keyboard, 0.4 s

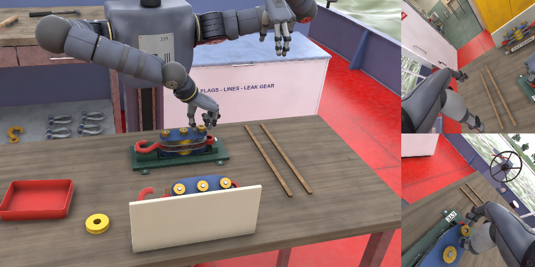R 28 636 1040, 0 100 1, 88 0 48, 31, tips 15 24 124, 24 70 126, 6 70 125, -10 40 66, -21 39 60. L 226 403 1135, 0 100 0, -36 0 93, 96, tips 15 12 123, 23 -106 124, 6 -106 125, -10 -40 66, -21 -39 60. Base. Camera 734, 2 54 84, 100 -4 0

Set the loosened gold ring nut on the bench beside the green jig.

R> x15 thumb 0 7 0 index 0 -11 0 middle 0 -8 0
